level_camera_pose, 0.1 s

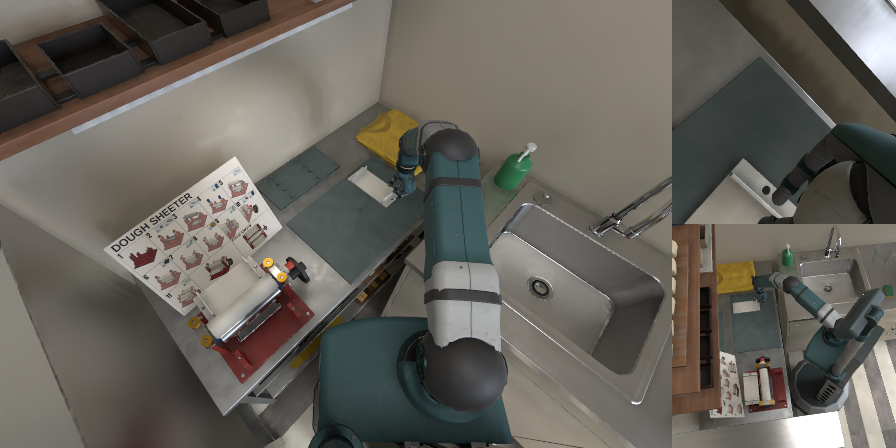R 211 841 681, -43 82 38, 57 57 -59, 5, tips 15 32 124, 15 61 125, 6 43 74. Base. Camera 917, 0 85 53, 100 0 0
R553710420457582538557557441005t500500500i500500500m500500500 B500500500

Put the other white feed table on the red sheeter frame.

R553717420457582538557557441006t500501500i500501500m500500499
